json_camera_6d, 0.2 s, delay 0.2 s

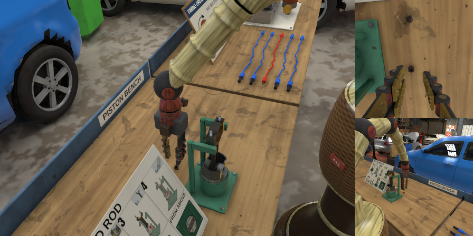R -12 122 1006, 5 76 65, -90 -25 36, 32. Base. Camera 814, -5 -76 -65
{"arm": {"position": [-0.012, 0.122, 1.006], "rotation": [-0.436, 0.602, -0.669, -0.899, -0.253, 0.358], "gripper": 0.032}, "base": [0.000, 0.000, 0.000]}

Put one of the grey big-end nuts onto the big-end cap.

{"arm": {"position": [-0.011, 0.123, 1.005], "rotation": [-0.437, 0.601, -0.669, -0.898, -0.254, 0.359], "gripper": 0.032}, "base": [0.000, 0.000, 0.000]}
